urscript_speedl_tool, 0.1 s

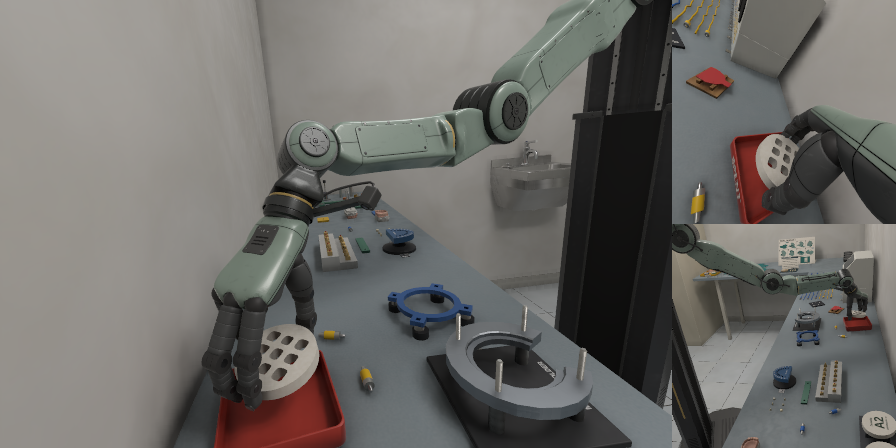R -88 242 325, 0 100 0, -51 0 -86, 90, tips 19 4 149, 31 112 150, 8 113 150, -13 52 68. Camera 317, -2 25 97, 100 8 0

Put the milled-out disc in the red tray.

speedl(in_tool([0.000, 0.001, 0.049, 0.00, 0.00, 0.00]), a=5)
rq_move(89)
set_thumb([0.000, 0.000, 0.000])
set_index([0.000, 0.000, 0.000])
set_middle([0.000, 0.000, 0.000])
set_ring([0.000, 0.000, 0.000])
